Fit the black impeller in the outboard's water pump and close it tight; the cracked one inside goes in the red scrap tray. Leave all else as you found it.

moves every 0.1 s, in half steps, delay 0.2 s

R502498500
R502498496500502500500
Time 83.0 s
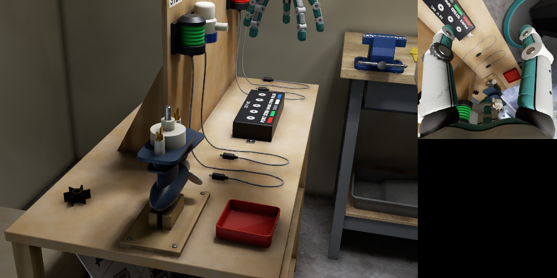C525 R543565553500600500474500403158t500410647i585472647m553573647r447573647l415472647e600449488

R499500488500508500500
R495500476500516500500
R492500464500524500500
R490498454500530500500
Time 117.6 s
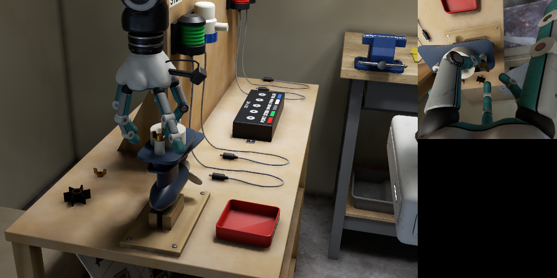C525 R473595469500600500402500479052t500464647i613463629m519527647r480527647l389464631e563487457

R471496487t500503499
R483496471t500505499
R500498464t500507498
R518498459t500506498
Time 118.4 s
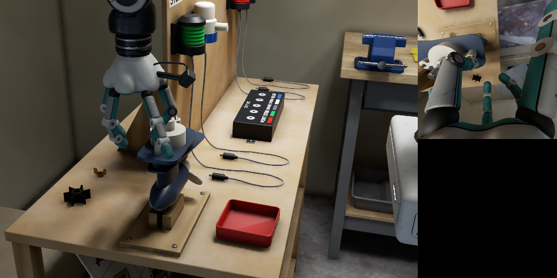C525 R471594463500600501402500478047t500472645i613463629m519527647r480527647l389464631e563487455

R513498525t500495502
R507500520t500495502
R503498512t500496501
Rt500497501
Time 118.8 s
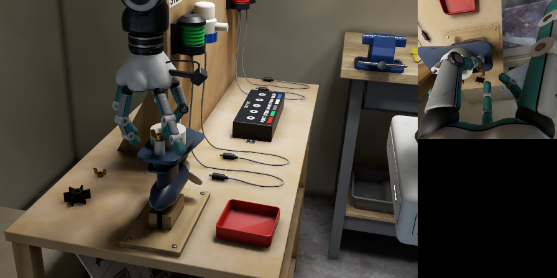C525 R474594467500600500402500479049t500468646i613463629m519527647r480527647l389464631e565486456

Rt500498500
hold
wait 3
R498498510
R495500516t500501500
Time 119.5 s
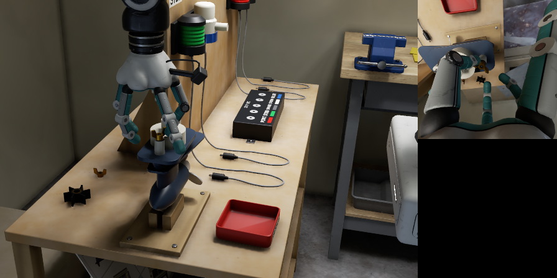C525 R474594467500600500402500479051t500465647i613463629m519527647r480527647l389464631e565486456

R487500519
R479498515
R474496503t500502500
R471496489t500503499
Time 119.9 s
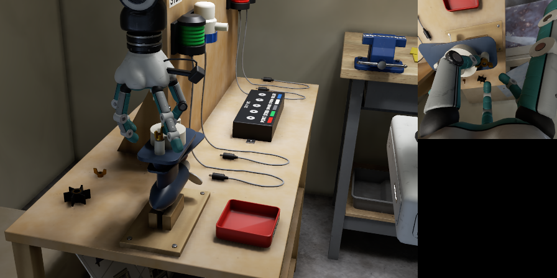C525 R472594470500600500402500479052t500464647i613463629m519527647r480527647l389464631e562488457

R481498477t500505499
R493498468t500506498
R510498464
R527498469t500503499
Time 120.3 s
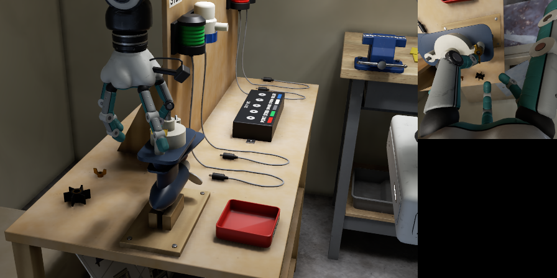C525 R466594468500600501402500478051t500466647i613463629m519527647r480527647l389464631e559490456

R535498484
R538500504t500497501
R531500523t500496501
R520498533t500494502
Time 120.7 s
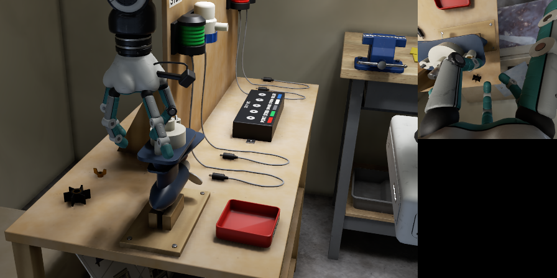C525 R471594463500600501402500478047t500472645i613463629m519527647r480527647l389464631e564487455

R500498534t500494502
R485498531t500495502
R473498519t500497501
R468498503
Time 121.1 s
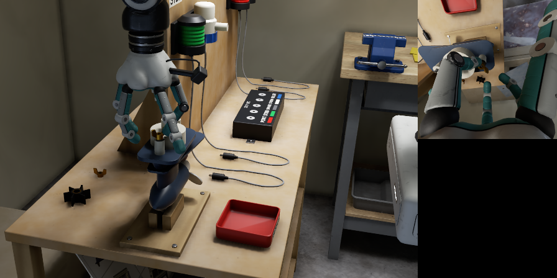C525 R473594469500600500402500479051t500466647i613463629m519527647r480527647l389464631e563487457

R473498487t500502499
R483496475t500504499
R498498466t500506498
R514498461t500506498
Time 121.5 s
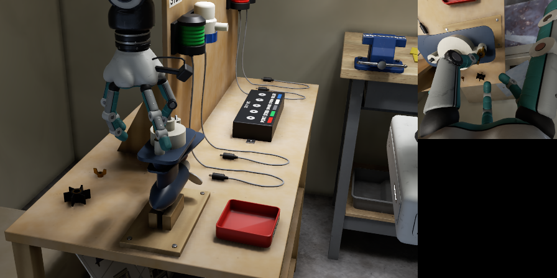C525 R467594469500600501402501479054t500462648i613463629m519527647r480527647l389464631e559490457

R529498471t500503499
R537498484t500501500
R536500506
R529500525t500496502
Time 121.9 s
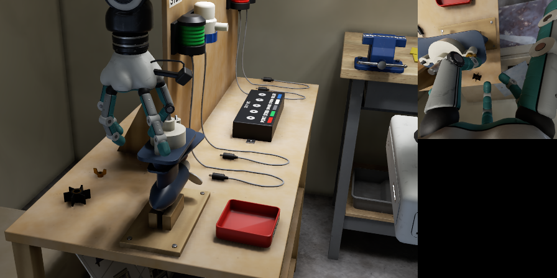C525 R470594463500600501402500478047t500471645i613463629m519527647r480527647l389464631e563487455

R514500535t500495502
R498498536t500494502
R481498529
R471498517
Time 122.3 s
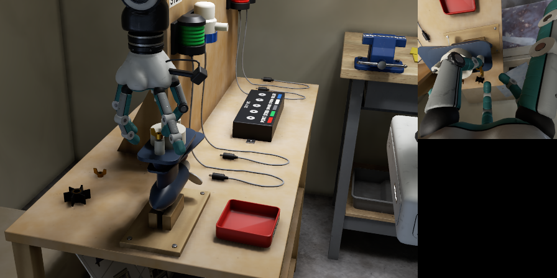C525 R474594467500600500402500479049t500469646i613463629m519527647r480527647l389464631e564487456

R470498499
R473498483
R485496475t500504499
R499498470t500506499
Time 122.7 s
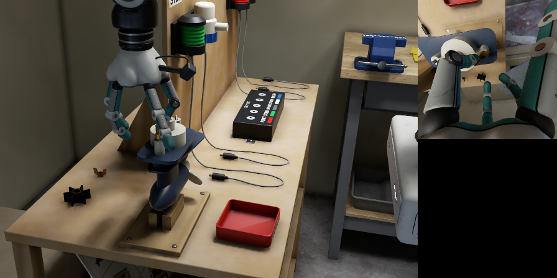C525 R468594470501600500402501479053t500462648i613463629m519527647r480527647l389464631e560490457

R511498469t500506499
R515498475t500503499
R513498483
R512498491t500499500
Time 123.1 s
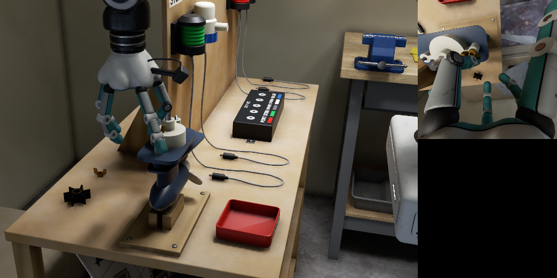C525 R467594465500600500402500478050t500468647i613463629m519527647r480527647l389464631e560489455

R518498491
R523496487
R532496491
R536496498500498500500
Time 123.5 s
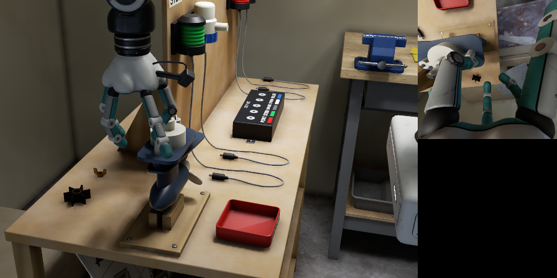C525 R470594461500600500402500479050t500468647i613463629m519527647r480527647l389464631e563487454

R535496514
R529496527
R518498535
R508498538
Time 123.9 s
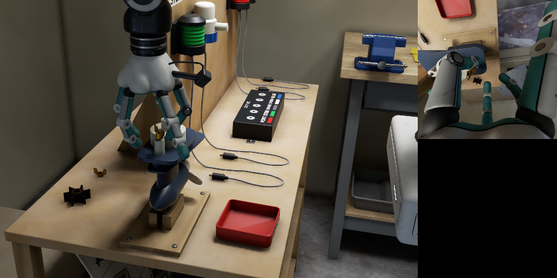C525 R477593462500600500402500478050t500467647i613463629m519527647r480527647l389464631e568484454

R503498524
R502498510
hold
hold
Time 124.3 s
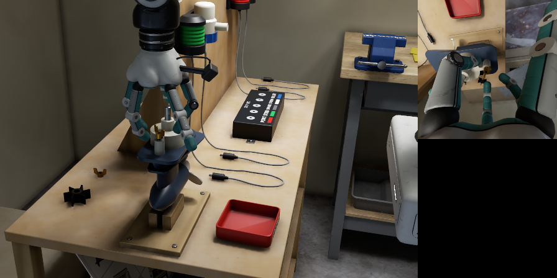C525 R478593468500600500402500478050t500467647i613463629m519527647r480527647l389464631e569484456

hold
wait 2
R502498502500486500500t500504500m498497500r502497500
R502498502500472500500t500505500m497496500r503496500
R504504500498470500500t500505500
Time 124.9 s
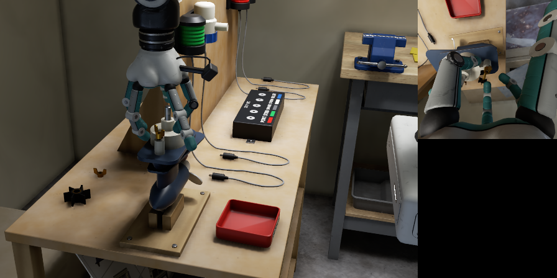C525 R478593468500600500404500474049t500468647i613463629m519527647r481526647l389464631e568484456

R504510500498470500500t500505500m497496500r503496500
R502508502500470500500t500505500m497496500r503496500
R502504502500472500500t500505500m497496500r503496500
R504500502500482500500t500505500m497496500r503496500
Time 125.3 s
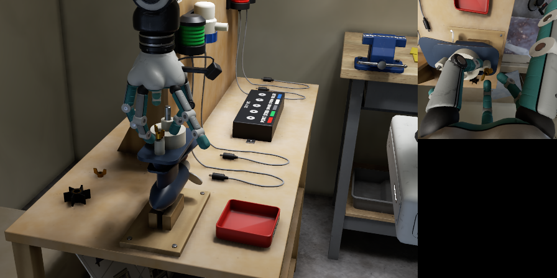C525 R478595468500600500412500452037t500475647i613463629m516522647r484522647l389464631e568485456

R504500502t500505500m497496500r503496500
Rt500505500m497496500r503496500
Rt500505500m497496500r503496500
Rt500505500m497496500r503496500
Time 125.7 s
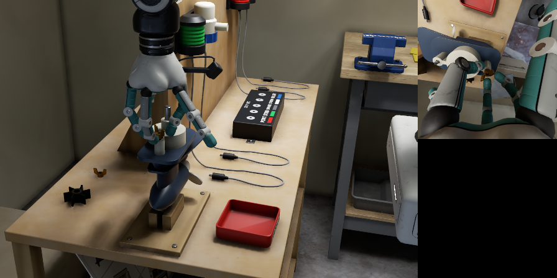C525 R478595468501600500416500445026t500481647i613463629m513517647r487517647l389464631e568485456

Rt500505500m497496500r503496500
Rt500505500m497495500r503495500
Rt500505500m497495500r504495500
Rt500502500m497495500r504495500
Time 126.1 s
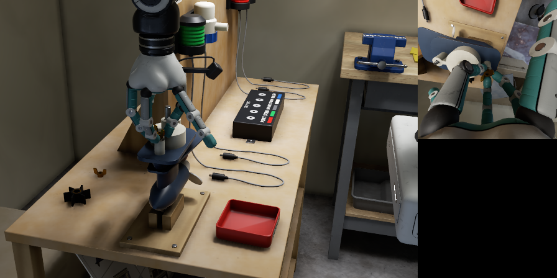C525 R478595468501600500416500445015t500486647i613463629m509513647r490513647l389464631e568485456

Rt500500499m496495499r501499499
Rt500505498m498497498r502497498l499500499
Rt500507497i497501503m498498497r503496497l501501501
Rt500507497i496502504m499499498r502497498l503501503
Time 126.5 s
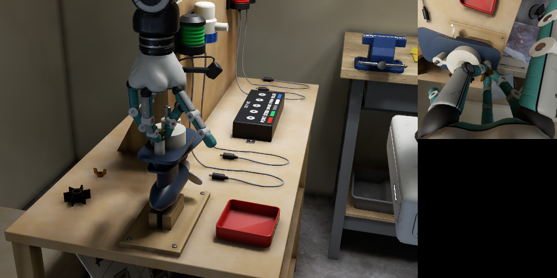C525 R478595468501600500416500445011t500486647i613463629m508510648r492511647l389464631e568485456

Rt500505497i495502504m498498498
Ri496501503r502496497l502501502
hold
R502494500i496501503r502495498
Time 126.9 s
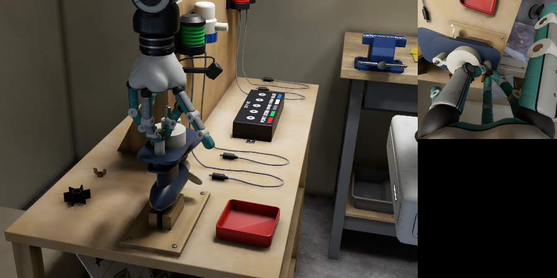C525 R478595468501600500416501445010t500488647i607465634m508511647r492512647l392465634e568485456

R502484500i495502504l501500501
R500468502500502502500
R496448508500512502500
R487434519500522500500
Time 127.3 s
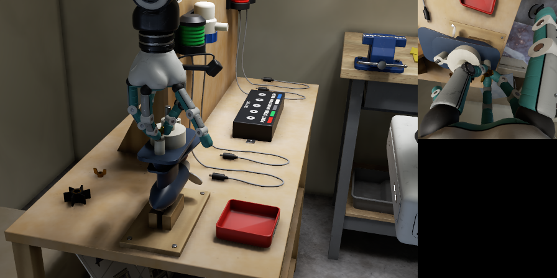C525 R478592468500600500416500446010t500488647i603467637m508510647r492511648l393465635e569484456

R470448535500528500500
R454472550500532500500
R450500556500536500500
R452520554500536500500
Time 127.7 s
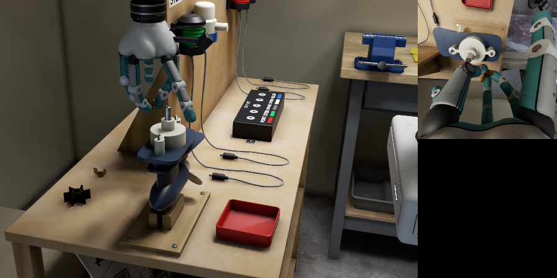C525 R472582475500600500407500464010t500488647i602467638m508510647r492511648l393465635e566486458

R460528548500536500500
R464532542500538502500
R468534537500538502500
R471534533500536502500
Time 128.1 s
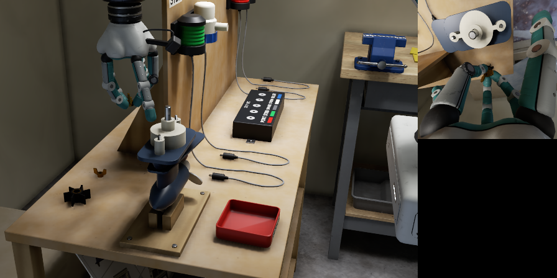C525 R461588486501600500400501492010t500488647i602467638m508510647r492511648l393465635e556493463

R473536531500536502500i498500501r502495497l501500501
R475536531500536500500
R475538529500536500500
R477540527502536502500
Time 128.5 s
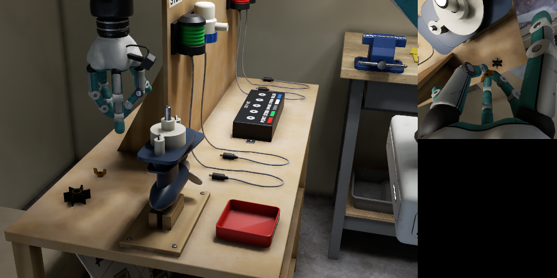C525 R455596493501600500402501520010t500488647i601467639m508510647r492511647l394465635e548500467

R479540525502538502500
R481542525500538500500
R479544525500536500500
R479548523500536502500
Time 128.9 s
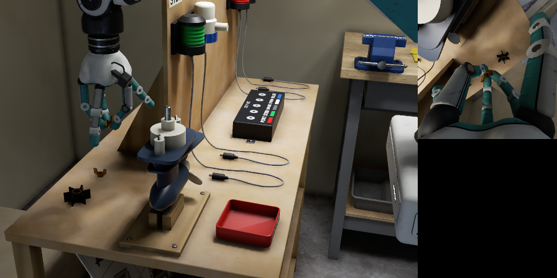C525 R449605498501600500412501547010t500488647i600467639m508510647r491511647l394465635e541508471

R481552523500536502500
R483558523500536500500
R483564523500538500500
R483570521500536502500
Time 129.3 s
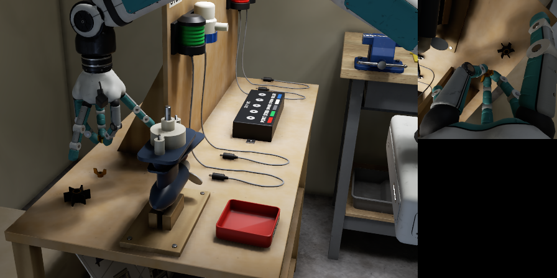C525 R445617503501600500428501570010t500488647i600467639m508510647r491511647l394465635e535518474

R485578517500534502500
R489580515500532502500
R494564508500524502500
R498544504502516502500
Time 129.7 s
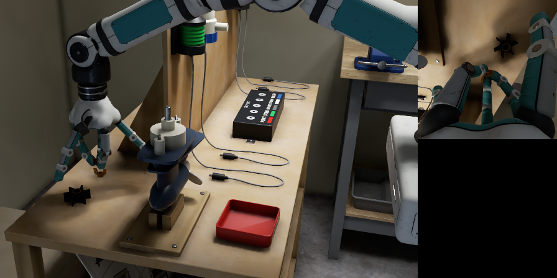C525 R441635507500600500450501586010t500488647i600467639m508510647r491511647l394465635e529531477

R502526502502510500500
R502516500500506500500
R502506500
hold
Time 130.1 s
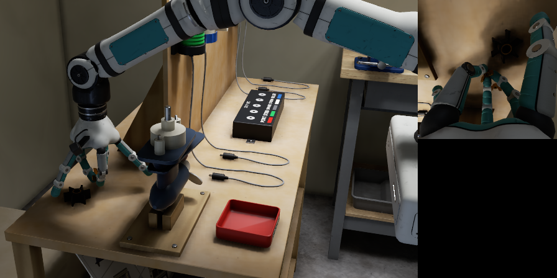C525 R440642508500600500458500591010t500488647i600467639m508510647r491511647l394465635e528536478

hold
hold
R502500500
R502506500
R502510500
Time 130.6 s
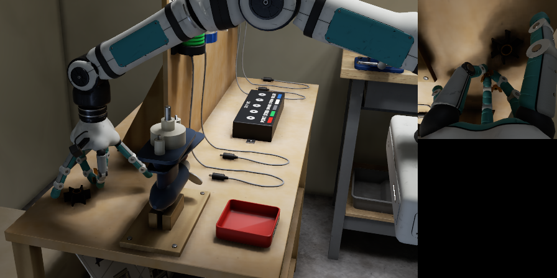C525 R440643508500600500458500591010t500488647i600467639m508510647r491511647l394465635e528536478

R502512500
R502512502
R502508502
R502502500
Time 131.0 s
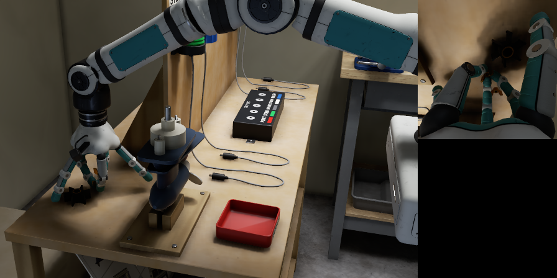C525 R440646507500600500458500591010t500488647i600467639m508510647r491511647l394465635e527538478

R502500500
hold
hold
Rt500502499m499499500r501497499
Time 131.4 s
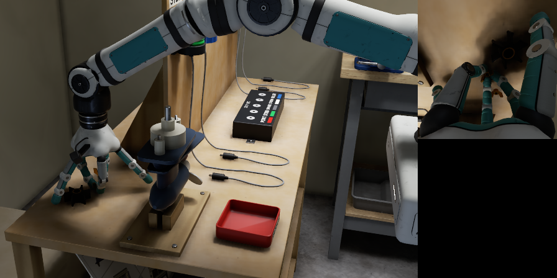C525 R440646508500600500458500591010t500488647i600467639m508510647r491511647l394465635e527538478

Rt500501500m500500501r500500501
Rt500499500m500501500r500501500
Rm501501500r499501500
Rt500499499m501501499r499501499
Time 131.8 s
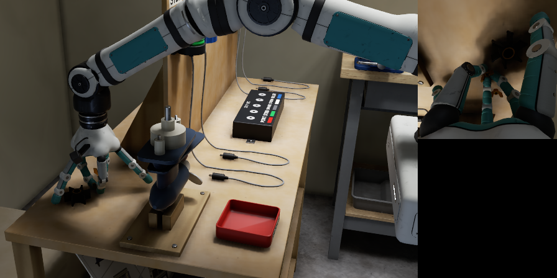C525 R440646507500600500458500591011t500487648i600467639m508511647r491511648l394465635e527538478

Rt500498500m501502500r499502500
Rt500494500i501500499m504505500r496505500l499500500
Rt500489500i507498495m505507500r494508500l497499497
Rt500485500i509497493m508511500r492512500l495499496
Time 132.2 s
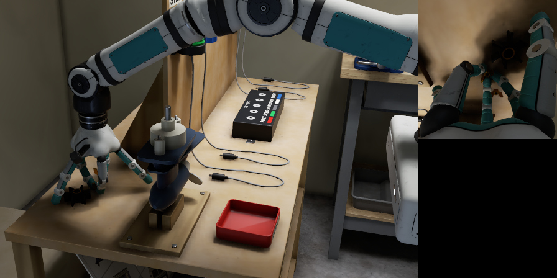C525 R440646508500600500458500591015t500485647i600467639m509512647r490513647l394465635e527538478

Rt500483499i509497493m507510500r492511500l496499497
Rt500482498i507498494m507510500r494509500
Rt500487499r496506500l496499496
Rt500498500i503499497m504506500r497505500l496499496
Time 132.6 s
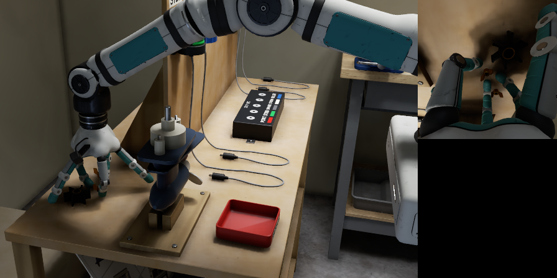C525 R440646508500600500458500591045t500467646i609464632m517523646r482524646l391465633e527538478

Rt500504501l497499497
Rt500506501r499501500
Rm500500501
Ri501500500
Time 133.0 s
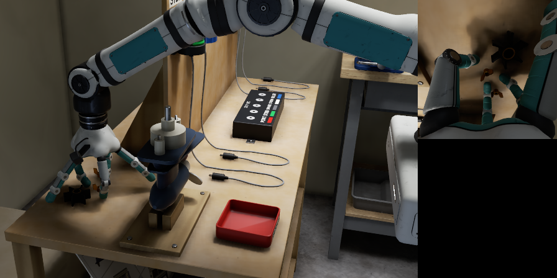C525 R440646508500600500458500591053t500465646i612463629m520528646r480528646l388464630e527538478

Rr501499500
hold
hold
R504488500
R504466500
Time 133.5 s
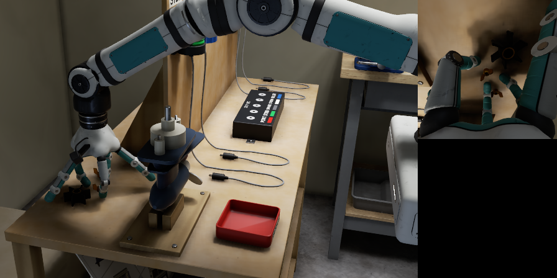C525 R440646508500600500458500591051t500467646i613463629m520527647r480527646l388464629e527538478

R502438500500496500500
R506412498500490500500
R510396496500482500500
R516388491500478500500
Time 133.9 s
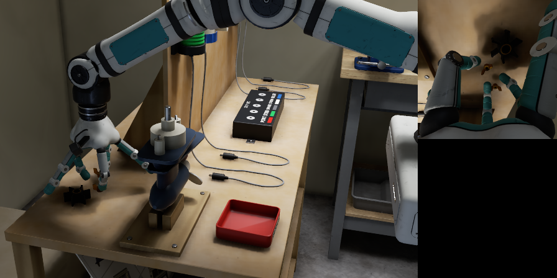C525 R440637507500600500456500590051t500467646i613463629m520527647r481527646l388464629e530530477

R523390487500476500500
R529392485498472498500
R535394480498468498500
R541398474500466500500
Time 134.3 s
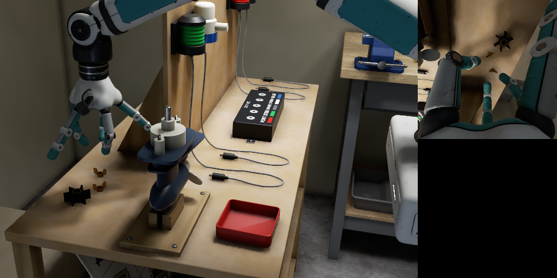C525 R444613505499600500441499581051t500467646i613463629m520527647r481527646l388464629e537515474

R549402470500466500500
R557408465500464498500
R564416461500464498500
R570426457500466498500
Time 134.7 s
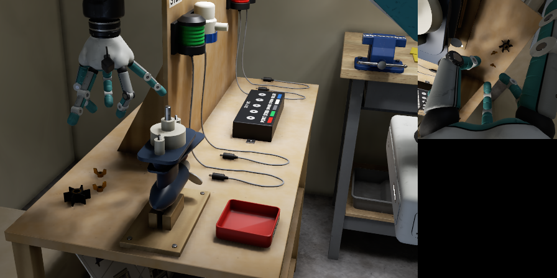C525 R453591499499600500422499562051t500467646i613463629m520527647r481527646l388464629e550499469

R578440452500470498500
R584462448498474500500
R580492450498478500500
R566528459500480498500
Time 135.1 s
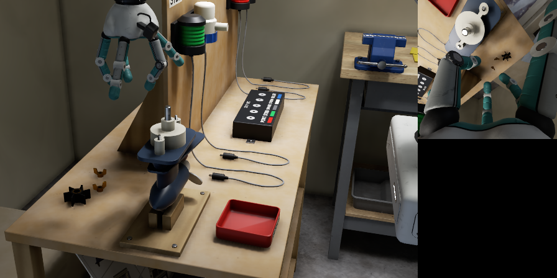C525 R469577489500600501409499541051t500467646i613463629m520527647r481527646l388464629e567486462

R543548474500486498500
R522548489500490498500
R510536496
R506522500498496500500
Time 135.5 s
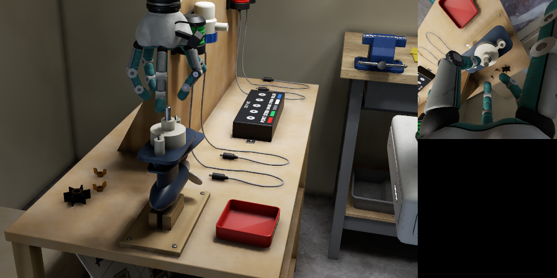C525 R481583481500600500404500529051t500467646i613463629m520527647r481527646l388464629e573483459

R504508502
R502500502
hold
hold
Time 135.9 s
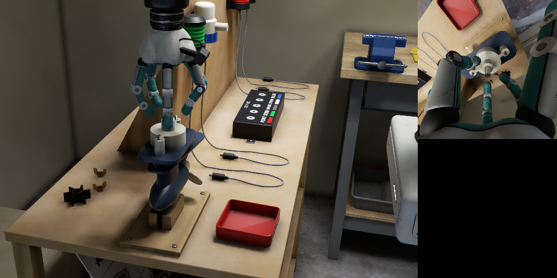C525 R482588480500600500403500526051t500467646i613463629m520527647r481527646l388464629e572483459

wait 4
R504512502t500502500m497496499r501498500
R504524502t500504500m496495499r502497500
R502530502
R502528500t500504500m497496500r502497500
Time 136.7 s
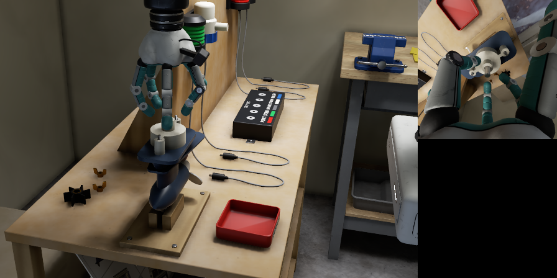C525 R482590480500600500403500526049t500468646i613463629m519526647r481526646l388464629e571483459

R504520500t500504500m498497500r502497500
R504508500t500504500m498497500r502497500
R502500502t500504500m497496500r502497500
Rt500504500r502497500
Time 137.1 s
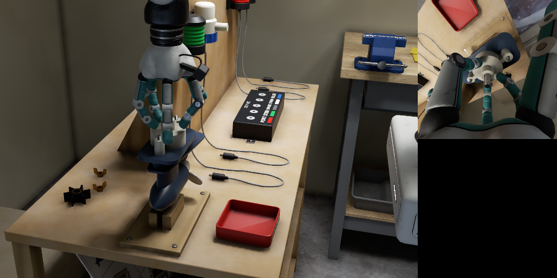C525 R482595480500600500403500526039t500473646i613463629m515521646r483523646l388464629e570484460

R502498502t500504500m497496500r502497500
Rt500504500m497496500r502497500
Rt500504500m497496500r502497500
Rt500504500m497496500r502497500
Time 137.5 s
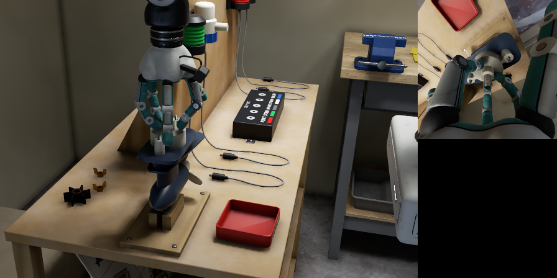C525 R482595480500600500403500526030t500478646i613463629m513518647r486520646l388464629e569484460

Rt500504501m500499500r503497501
Rt500504500r503497500
Rt500499500m500500499r503496500
R502498502t500503498m497496498r501498498
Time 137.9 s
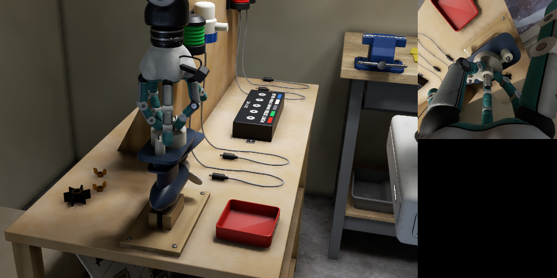C525 R482595480500600500403500526024t500481647i613463629m511516647r488517647l388464629e569484460

R502488502t500506497i498501502m495494497r502496497l503501502
R504474500t500508496i494502505m495493497r503496497l506502505
R504450500i493502506m496494497l506502505
R504432502i494502505r503495498l506502505
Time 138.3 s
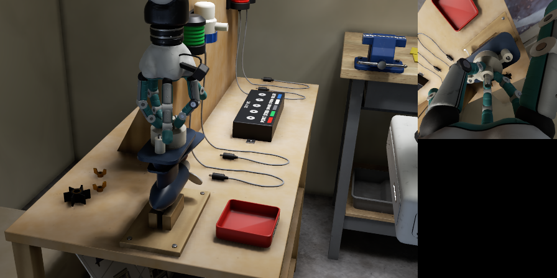C525 R482592480500600500403500526022t500482647i611464631m510515647r488516646l390465631e571484459

R502420502t500507496i494502505m496493496r504494497l506502505
R500418502t500508496i494502505l506502504
R490426500t500509496i494502504m495492496r504493496l506502504
R476440497i494502504l507502504
